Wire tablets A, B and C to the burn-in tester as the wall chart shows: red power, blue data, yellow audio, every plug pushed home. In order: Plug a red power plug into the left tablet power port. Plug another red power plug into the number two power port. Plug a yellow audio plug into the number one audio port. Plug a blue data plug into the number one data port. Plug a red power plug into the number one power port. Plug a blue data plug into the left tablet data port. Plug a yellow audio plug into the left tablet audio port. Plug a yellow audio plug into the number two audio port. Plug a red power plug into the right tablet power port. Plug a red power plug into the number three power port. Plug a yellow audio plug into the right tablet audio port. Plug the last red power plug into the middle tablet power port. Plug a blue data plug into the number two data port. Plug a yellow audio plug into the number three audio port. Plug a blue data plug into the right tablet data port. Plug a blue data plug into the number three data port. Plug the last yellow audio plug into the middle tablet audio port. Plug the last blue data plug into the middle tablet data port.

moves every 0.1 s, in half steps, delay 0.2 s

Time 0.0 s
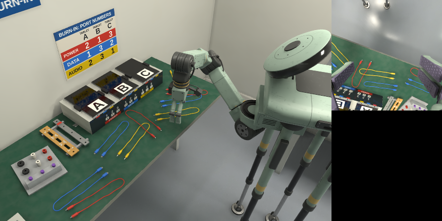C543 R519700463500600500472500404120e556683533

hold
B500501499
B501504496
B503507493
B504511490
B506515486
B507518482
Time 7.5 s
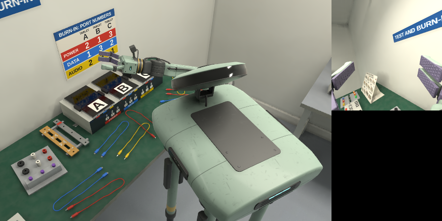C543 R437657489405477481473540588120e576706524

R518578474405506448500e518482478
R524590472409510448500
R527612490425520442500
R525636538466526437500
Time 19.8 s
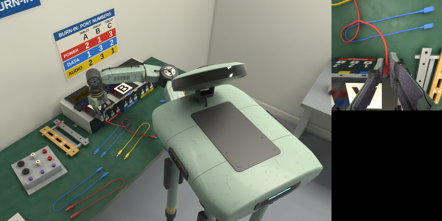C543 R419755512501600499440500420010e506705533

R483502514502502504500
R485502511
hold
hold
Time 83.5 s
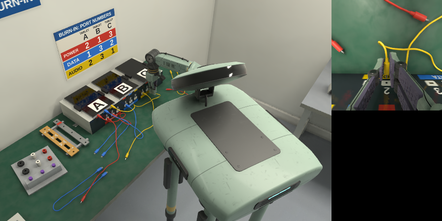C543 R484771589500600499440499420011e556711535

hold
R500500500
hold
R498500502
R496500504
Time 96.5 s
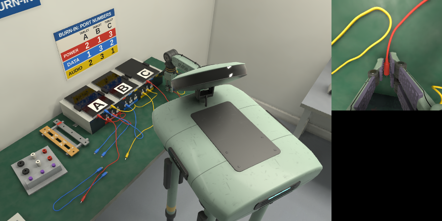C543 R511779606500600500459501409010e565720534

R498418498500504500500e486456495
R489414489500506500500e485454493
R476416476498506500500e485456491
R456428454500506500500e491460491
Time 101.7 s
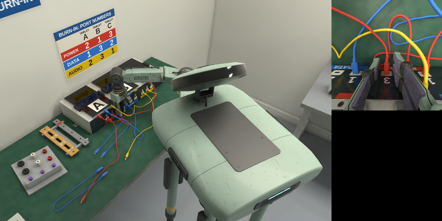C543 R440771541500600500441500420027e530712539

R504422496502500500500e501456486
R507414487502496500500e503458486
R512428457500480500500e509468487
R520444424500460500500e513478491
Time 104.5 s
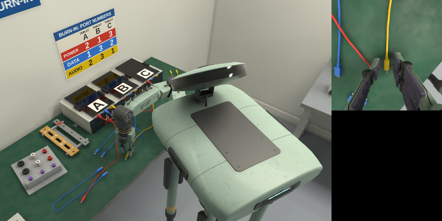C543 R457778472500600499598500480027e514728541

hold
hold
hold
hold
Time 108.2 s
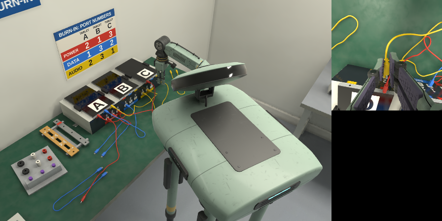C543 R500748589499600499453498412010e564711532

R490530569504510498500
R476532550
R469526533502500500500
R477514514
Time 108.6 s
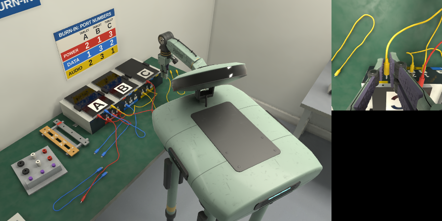C543 R502752606500600499440499420010e553713536

hold
hold
R498500500
hold
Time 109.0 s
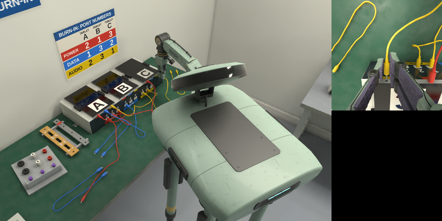C543 R498755609500600500440500420010e550714537

R496500502
R496500502
R494500505
R492500505
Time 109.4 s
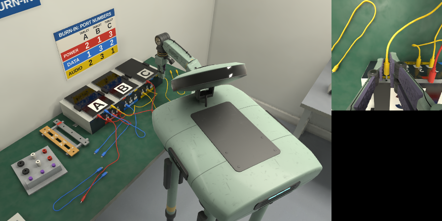C543 R498755609500600500440500420010e549714538

R492500505
R492500505
R491502507
R491502507
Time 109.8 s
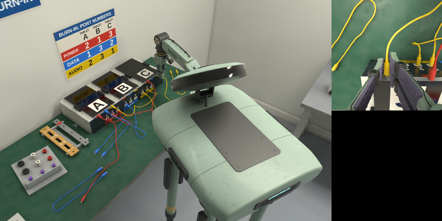C543 R497755610500600500440500420010e547714538

R489502509
R489502509
R487502509
R485502509
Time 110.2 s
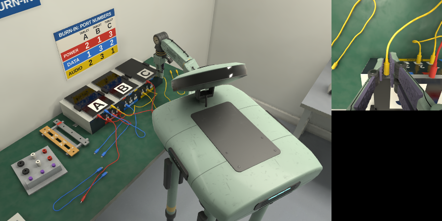C543 R496755611500600499440499420010e544715539

R483502512
R485502511
hold
hold
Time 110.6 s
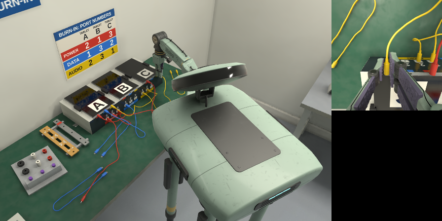C543 R494755612501600499440499420010e541715539

R494502505
R500502500504500504516
hold
R500500498
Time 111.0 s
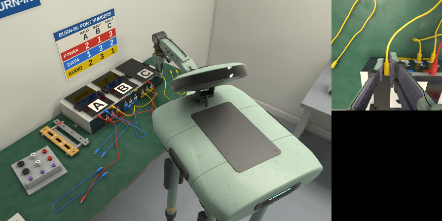C543 R494755612501600499440500420011e543715539

hold
hold
hold
R500496498e502490498
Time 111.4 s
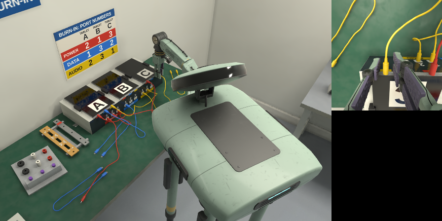C543 R494755612500600500440500420027e544715539

R496472482
R493450460502496498500
R480460429502486498500
R466482405500476500500e551486484
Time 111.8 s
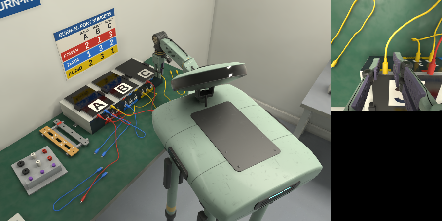C543 R494751609500600500440500420027e546711537

R459496395498472500500e547492484
R456498391498472500500e535494487
R456500389498472502500e529498489
R456500391496472500500e519500492
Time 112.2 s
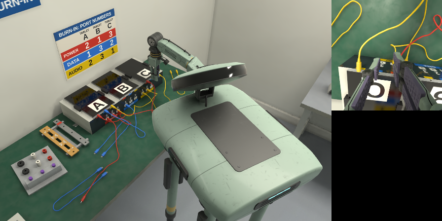C543 R486747588500600502456502410027e557709534

R456500389496470500500e506498497
R454500390498470500500e500498500
R456500391498472500500e494500503
R456500389498472500500e484496503
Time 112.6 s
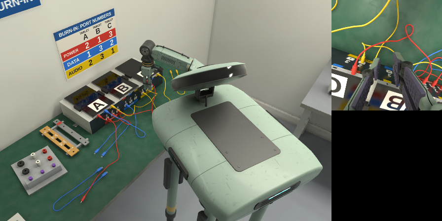C543 R477747564500600502476502403027e559708533

R454500390496470500500e478496506
R454500392496470500500e471496509
R456500391498472502500e462492507
R456500391498472500500e455490508
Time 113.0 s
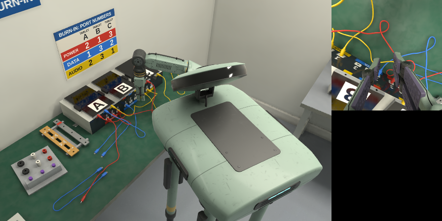C543 R467747540500600501498501400026e554706534

R454500388498470500500e445488509
R454500390498472500500e436486508
R457500393498472500500e432486506
R456500391498472502500e422486501
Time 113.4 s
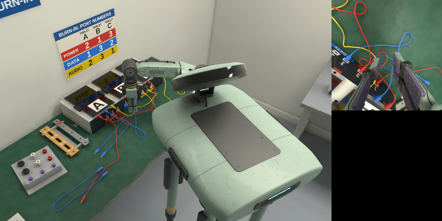C543 R458747516499600502519502402027e543703535

R454500390498472502500e417484497
R454500390498470500500e411482492
R456500389498470500500e393508495
R456500391498472500500e389518492
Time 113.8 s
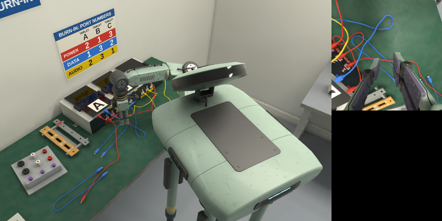C543 R448747492499600501540502408027e525699534

R454500390498472500500
R454500392498472500500
R457500393498472502500e396502461
R456500391498472502500e388518454
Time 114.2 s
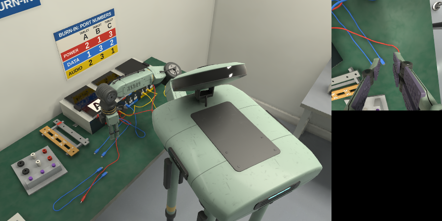C543 R439747468499600501558501419027e500700529

R459500393498472500500
R456500391498472500500
R456500391498472502500
R457502393498472502500
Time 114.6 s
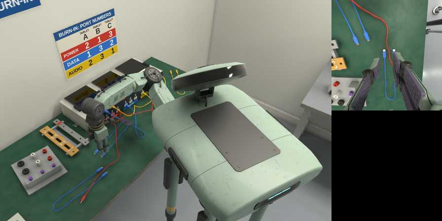C543 R429747444499600500575500433027e477701517

R457508393498472502500e429498418
R459518399498474502500
R467542419500474502500
R475566440498476502500
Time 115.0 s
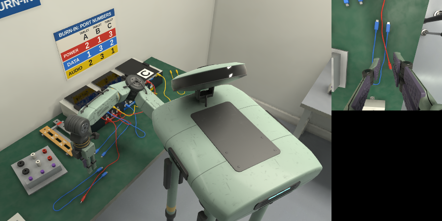C543 R420748421499600499587500451027e460702498

R485574467498480502500e475538484
R493568491498484502500e488532501
R498544500e497522508
Re500506504
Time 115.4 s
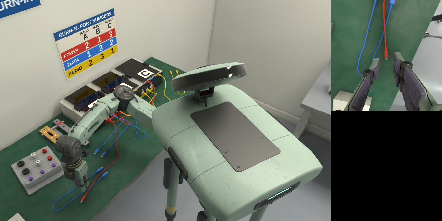C543 R415761409499600499594500466027e453709492

R500502502500500500500
hold
R500504502
R500524504
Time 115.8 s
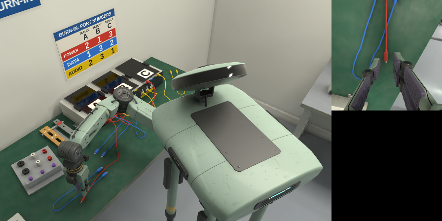C543 R415765409499600498595501468027e453710493

R502544504
R502550504502500498500
R502548504
R500540502e496514498
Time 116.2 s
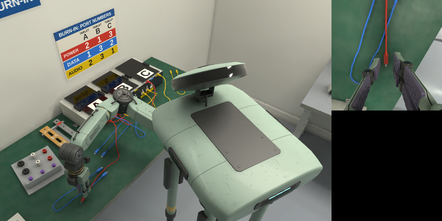C543 R416772410499600498595500468027e452714494

R500532500502500500473e498506498
R500516498
hold
hold
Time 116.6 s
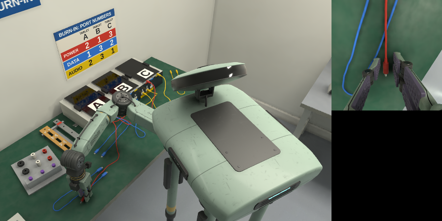C543 R416780410500600500595500468024e451717493

hold
hold
hold
hold
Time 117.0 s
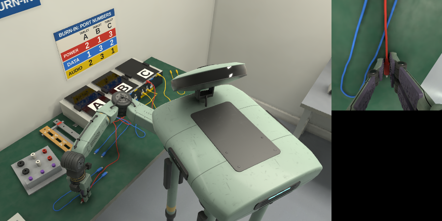C543 R416780410500600500595500468011e451717493

hold
hold
R500470500
R500440502500504500500
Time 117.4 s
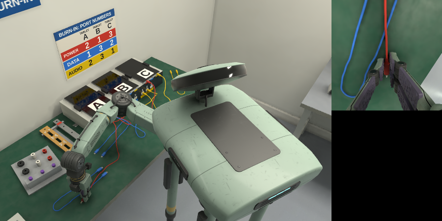C543 R416780410500600500595500468010e451717493

R500422502500516500500e510458495
R502418504500526500500e514452495
R505412516500532500500e520450504
R511412533500534500500e530452518
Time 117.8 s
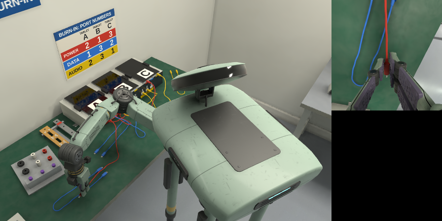C543 R416764411500600500591500458010e454709493

R520430565500536498500e546460544
R528454590500540498500e562472569
R533478606500540498500e571484580
R536494609502540498500
